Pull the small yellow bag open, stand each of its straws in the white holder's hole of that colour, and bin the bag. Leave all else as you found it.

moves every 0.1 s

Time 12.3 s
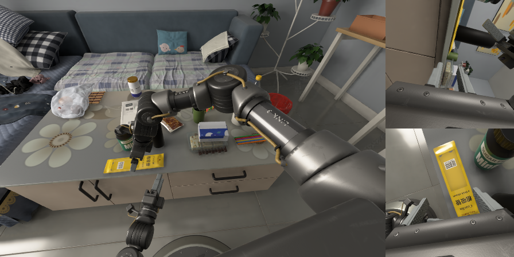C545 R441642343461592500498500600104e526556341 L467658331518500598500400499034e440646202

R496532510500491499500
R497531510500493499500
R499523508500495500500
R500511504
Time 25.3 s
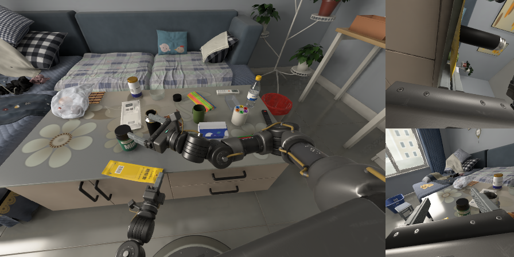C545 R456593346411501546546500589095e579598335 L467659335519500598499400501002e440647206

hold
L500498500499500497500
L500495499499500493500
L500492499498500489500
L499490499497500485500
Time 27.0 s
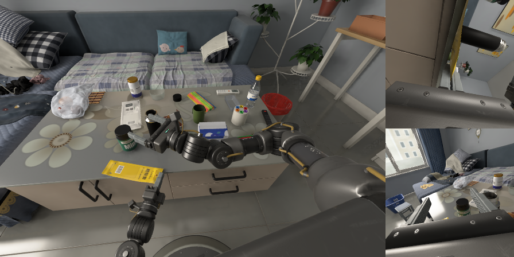C545 R456593346411501546546499589093e579598335 L467659335519501598496400502002e440647206

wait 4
L500496499500500496500
L500493499499500491500
L499489499498500486500
L499486498498500482500
L499485498498500481500
R500500500500500500510
hold
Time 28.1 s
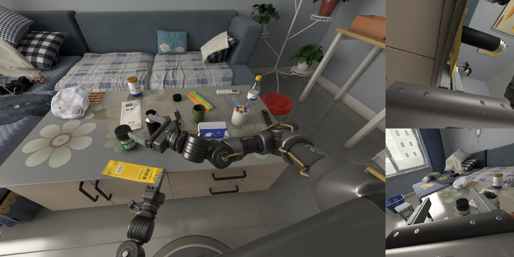C545 R456593346411501546546499589092e579598335 L467659335520501598495400502002e440647206

L500500500500500500500
hold
hold
hold
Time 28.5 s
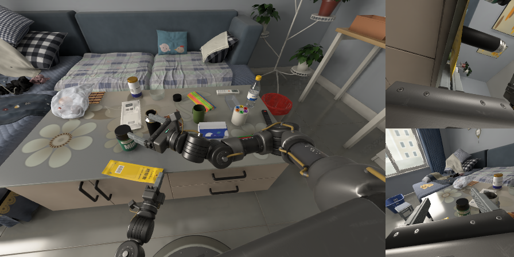C545 R456593346411501546546500589096e579598335 L467659335520501598494400502002e440647206

R500500500500500500496
R500500500500500500489
hold
hold
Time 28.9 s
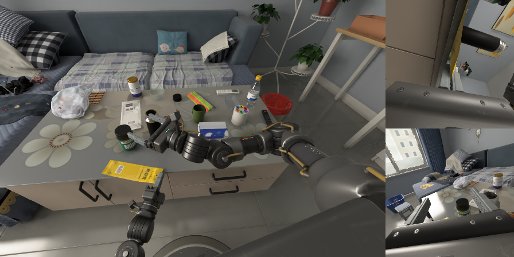C545 R456593346411501546546500589094e579598335 L467659335520501598494400502002e440647206

hold
hold
hold
hold
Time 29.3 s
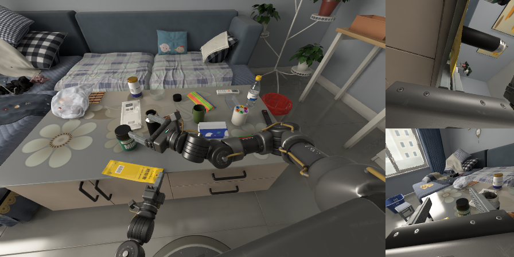C545 R456593346411501546546500589089e579598335 L467659335520501598495400502002e440647206

hold
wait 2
L500500500500500500516
hold
hold
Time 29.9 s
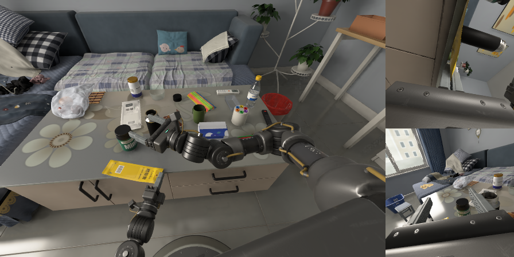C545 R456593346411501547546500589086e579598335 L467659335520501598495400502002e440647206

hold
hold
hold
hold
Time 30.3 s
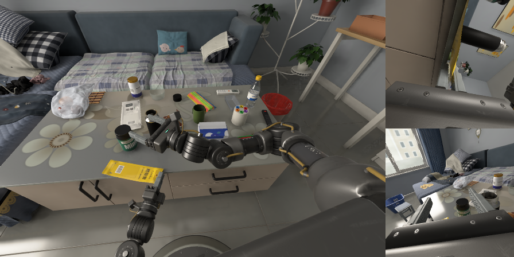C545 R456593346411501547547500589086e579598335 L467659335520501598495400502010e440647206

hold
hold
hold
hold
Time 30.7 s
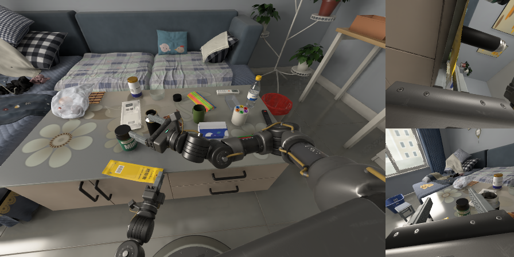C545 R456593346411501547547500589085e579598335 L467659335520501598495400502015e440647206

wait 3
L499499499
L497499499
L496499499
L495499499
L494499499
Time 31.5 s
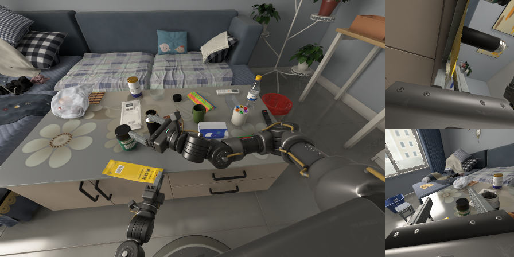C545 R456593346411501547547500589085e579598335 L467659335520501598494400502018e440647206

hold
hold
hold
hold
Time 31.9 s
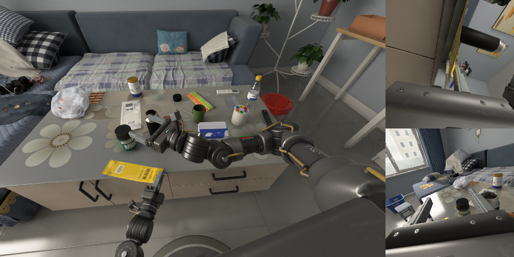C545 R456593346411501547547500589085e579598335 L467659334520501598494400502018e439647206

L494500500
L492500500
L492500500
L492501500
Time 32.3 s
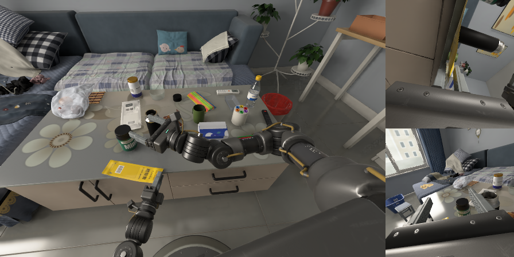C545 R456593346411501547547500589085e579598335 L466659334520501598494400502018e438647205

hold
hold
hold
L495501500500499501496
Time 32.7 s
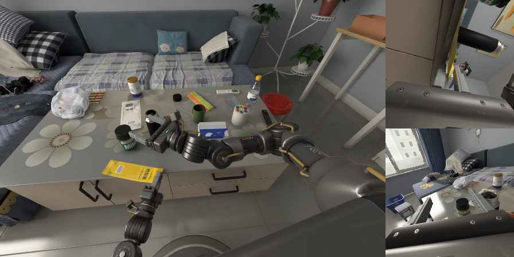C545 R456593346411501547547500589085e579598335 L465658334520501598494400502018e438647205

hold
hold
hold
L499501500499500500496
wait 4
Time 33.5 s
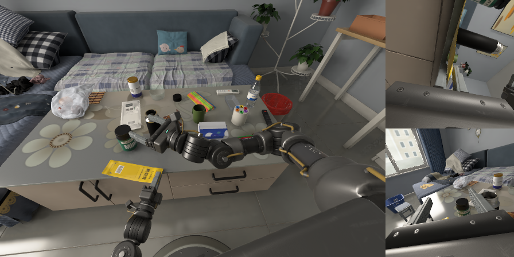C545 R456593346411501547547500589085e579598335 L464659334519501598495400502013e438647205

L500501500500500500497
L500501500500500500497
L500501500500500500497
L500501500500500500497
L500501499500500500497
L500501499500500500497
hold
L500500499500500500497
hold
hold
hold
hold
L500500499500500500497
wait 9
L500500500500500500497
hold
hold
hold
hold
hold
hold
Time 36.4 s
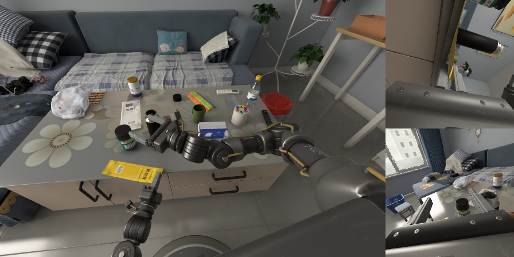C545 R456593346411501547547500589085e579598335 L464659334519501598496400502009e438647205

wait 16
L502500500
L504500500
L505500500
hold
hold
hold
hold
hold
hold
hold
hold
hold
L505500500500501498500
L505499500500501498497
L505499500500501496500
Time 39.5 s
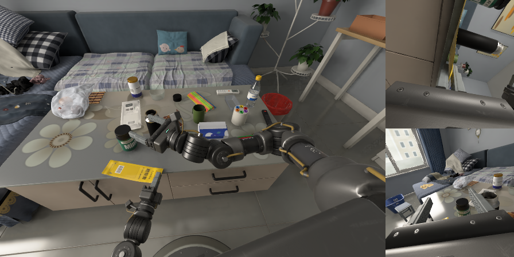C545 R456593346411501547547500589085e579598335 L464659334519501598496400502008e438647205

L505498500499501495500
L505497500499501494500
L505496500499501492500
L505495500499501490500
L504493501498501488500
L504492501498501486500
L504490501498501483500
L504489501497501481500
L504487501497501479500
L503486501497501477500
L500500500500500500500
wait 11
L500500500500500500506
hold
hold
hold
hold
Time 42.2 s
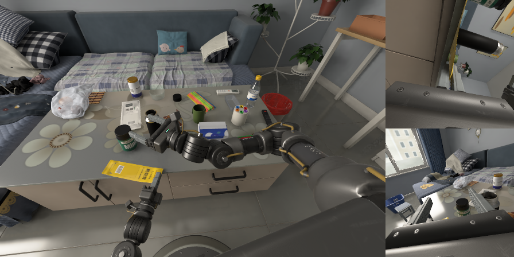C545 R456593346411501547547500589085e579598335 L464659334519502598495400503006e438647205

L500500500500500500528
hold
hold
hold
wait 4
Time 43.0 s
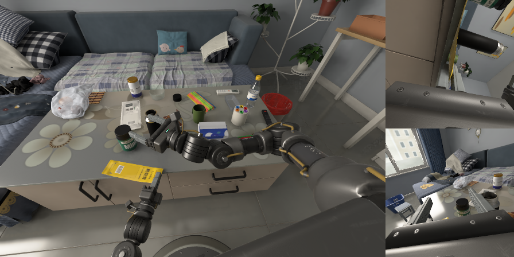C545 R456593346411501547547500589085e579598335 L464659334519502598495400503008e438647205

hold
hold
hold
hold
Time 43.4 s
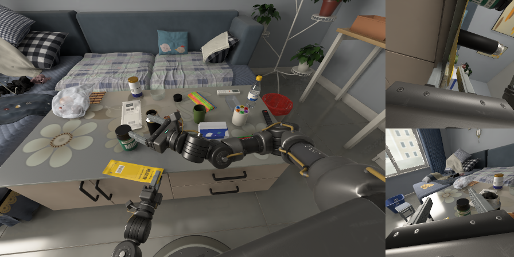C545 R456593346411501546546500589085e579599335 L465659335519502598495400503034e438647206

R502500500 L500498500
L501498500
hold
hold
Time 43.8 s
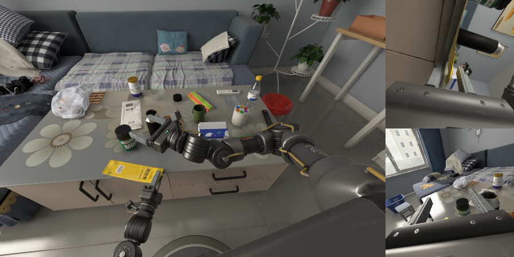C545 R456593346411501546546500589085e579598335 L465659335519502598495400503034e438647205

hold
hold
R499500500 L499500500
hold
hold
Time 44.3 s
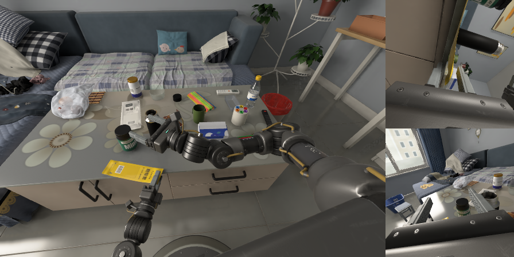C545 R456593346411501546546500589085e579598335 L465659335519502598495400503034e438647205

L499499500
hold
hold
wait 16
R508499502 L502500499
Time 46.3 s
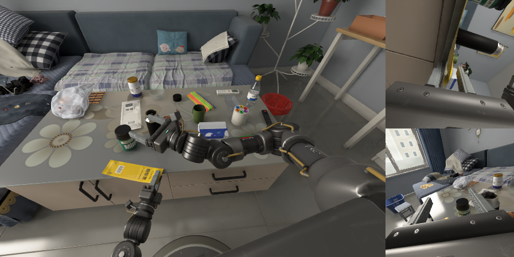C545 R456593346411501546546500589085e579598335 L464659335519502598495400503034e438647205

R517499504 L503500499
R523500505 L504500500501500500500
R523500505 L503500500
R522500505 L503500500
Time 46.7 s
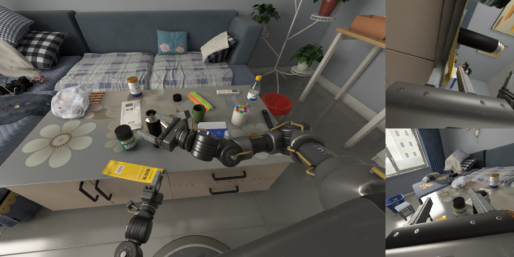C545 R464593348411501546546500589085e588596334 L465659334519501598495400502034e439647205

R522500506 L503500500
R523500506 L503501500501500500500
R521499505 L503501500
R513499503
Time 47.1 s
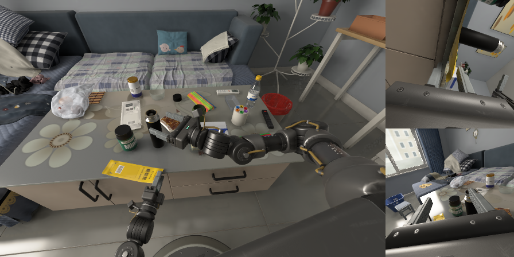C545 R473593350411501546546500589085e598593332 L467659334519500598495400501034e439647206

R505500501
hold
hold
hold
L500500500500501500466
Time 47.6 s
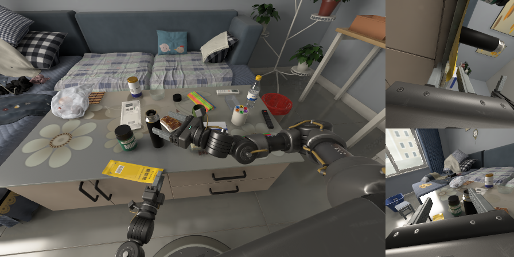C545 R474593350411501546546500589085e599593332 L467659334519500598495400501034e439647206

hold
L500500500500500500500
hold
hold
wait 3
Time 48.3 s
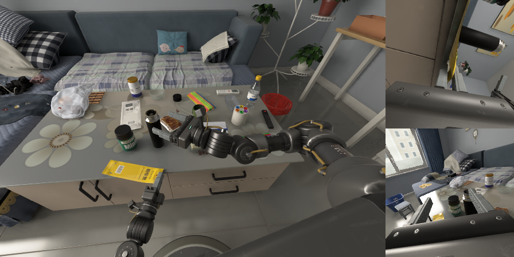C545 R474593350411501546546500589085e599593332 L467659334520500598495400501011e439647206

hold
hold
hold
hold
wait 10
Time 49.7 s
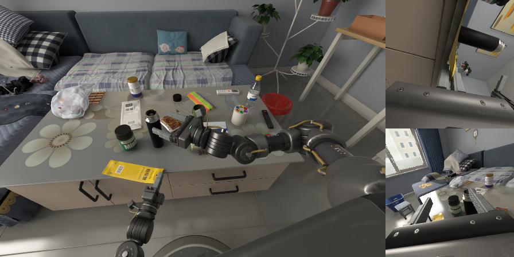C545 R474593350411501546546500589085e599593332 L467659334519500598495400501002e439647206

hold
hold
hold
L498493501499500492500
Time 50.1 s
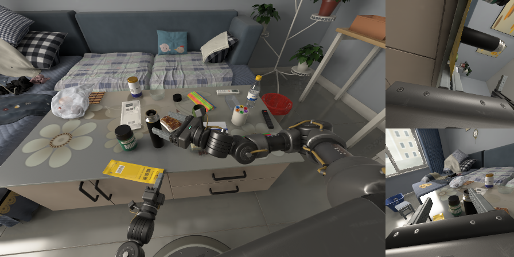C545 R474593350411501546546500589085e599593332 L467659334519500598494400501002e439647206

L498488501497500484500
L497483501497500480500
L497479501497500480500
L496476502498500479500
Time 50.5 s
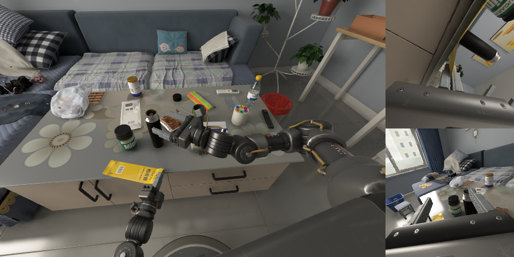C545 R474593350411501546546500589085e599593331 L467657334520502598468406509002e441647204

L494473502498500479500
L492469503499500479500
L490465504499499478500
L486460505500498478500
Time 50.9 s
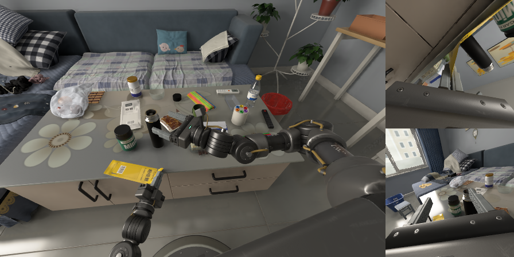C545 R474593350411501546546500589085e599593331 L467654333522505598445418516002e443647203

L484455506501498476500
L481450507502497477500
L478445508502497477500
L474438509502497477500
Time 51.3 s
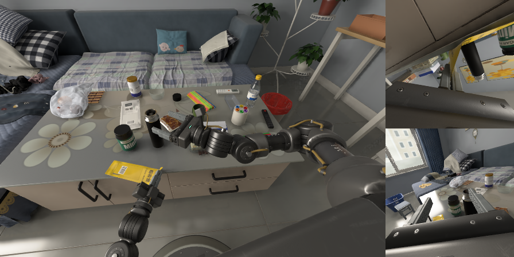C546 R474593350411501546546500589085e599592331 L466652333523509597424440524002e444646202

R500499498 L470429511504498478500
L466419513506499479500
L461409515508499479500
L456399517509499480500
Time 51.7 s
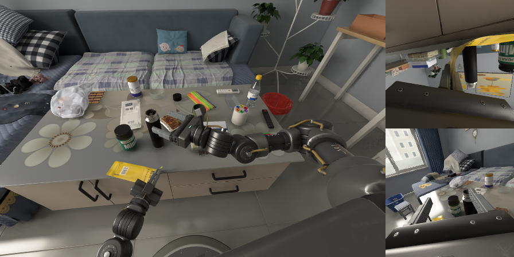C546 R474592350412501547547500588085e599592331 L466650333528514595412464531002e442647204

L451386519511499479500
L446370522510500475500e447499545
R500498498 L500498499500500500500 B500500500
hold
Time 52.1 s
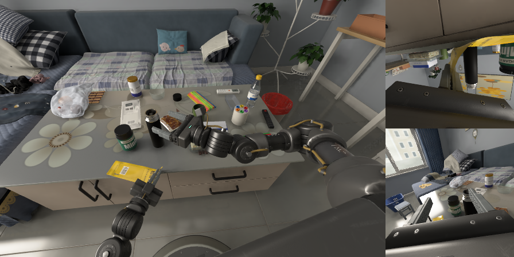C546 R474592350412501547547500588085e599592331 L466650333529516594412464533002e442647204

hold
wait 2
L499496499
L499495499
L497495499
